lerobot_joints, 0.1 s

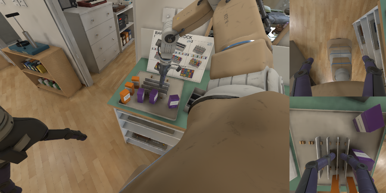R joints -38 126 1 98 -43 20 12, 332 -535 94, 0 0 -100, -33 94 0, 11, tips 0 -14 146, 0 14 147. L joints 126 -3 -89 103 -80 33 -71, 283 24 265, 0 0 -100, 0 -100 0, 126, tips 0 75 146, 0 -74 147. Torso joints 458. Base. Head -50 48. Camera 75 -63 565, 43 -51 -75, -77 -64 0
{"right_j1.pos": -38.1, "right_j2.pos": 125.9, "right_j3.pos": 1.4, "right_j4.pos": 98.4, "right_j5.pos": -42.5, "right_j6.pos": 20.4, "right_j7.pos": 12.1, "right_grip.pos": 9, "right_thumb_x.pos": 0.0, "right_thumb_y.pos": -14.3, "right_thumb_z.pos": 146.1, "right_index_x.pos": 0.0, "right_index_y.pos": 13.6, "right_index_z.pos": 146.9, "left_j1.pos": 126.0, "left_j2.pos": -2.9, "left_j3.pos": -89.2, "left_j4.pos": 102.7, "left_j5.pos": -80.4, "left_j6.pos": 32.9, "left_j7.pos": -71.3, "left_grip.pos": 100, "left_thumb_x.pos": 0.0, "left_thumb_y.pos": 74.6, "left_thumb_z.pos": 146.0, "left_index_x.pos": 0.0, "left_index_y.pos": -74.0, "left_index_z.pos": 146.6, "t1.pos": 457.6, "forward.pos": 0.0, "left.pos": 0.0, "turn_left.pos": 0.0, "pan.pos": -50.0, "tilt.pos": 48.0}

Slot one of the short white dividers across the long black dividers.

{"right_j1.pos": -39.7, "right_j2.pos": 125.9, "right_j3.pos": 1.9, "right_j4.pos": 98.1, "right_j5.pos": -41.9, "right_j6.pos": 19.9, "right_j7.pos": 12.1, "right_grip.pos": 9, "right_thumb_x.pos": 0.0, "right_thumb_y.pos": -14.3, "right_thumb_z.pos": 146.1, "right_index_x.pos": 0.0, "right_index_y.pos": 13.5, "right_index_z.pos": 146.9, "left_j1.pos": 126.0, "left_j2.pos": -2.9, "left_j3.pos": -89.2, "left_j4.pos": 102.7, "left_j5.pos": -80.4, "left_j6.pos": 32.9, "left_j7.pos": -71.3, "left_grip.pos": 100, "left_thumb_x.pos": 0.0, "left_thumb_y.pos": 74.6, "left_thumb_z.pos": 146.0, "left_index_x.pos": 0.0, "left_index_y.pos": -74.0, "left_index_z.pos": 146.6, "t1.pos": 457.5, "forward.pos": -0.3, "left.pos": 0.1, "turn_left.pos": 0.0, "pan.pos": -50.0, "tilt.pos": 48.0}
